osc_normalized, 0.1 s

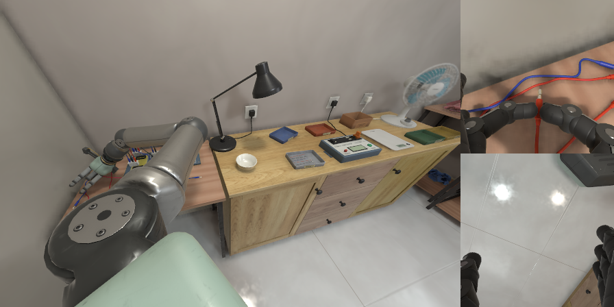R 322 -411 -5, 0 0 -100, 0 100 0, 126, tips 0 -75 145, 23 74 147, 0 74 147, -23 74 147. L 22 859 33, -52 54 -66, 79 60 -13, 1, tips 0 12 129, 23 -84 143, 0 -7 131, -23 -86 142. Base. Head 45 38. Camera 114 62 554, 56 56 -62, 71 -71 0

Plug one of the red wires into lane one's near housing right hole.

[0.000, 0.000, 0.000, 0.000, 0.000, 0.000, -1.00, 0.000, 0.000, 0.000, 0.000, 0.000, 0.000, 0.000, 0.000, 0.000, 0.000, 0.000, 0.000, 0.004, -0.020, 0.061, -0.030, 0.030, -0.041, 1.00, 0.000, 0.000, 0.000, 0.000, 0.000, 0.000, 0.000, 0.000, 0.000, 0.000, -0.014, -0.008, 0.000, 0.000, 0.000, 0.000, 0.000]
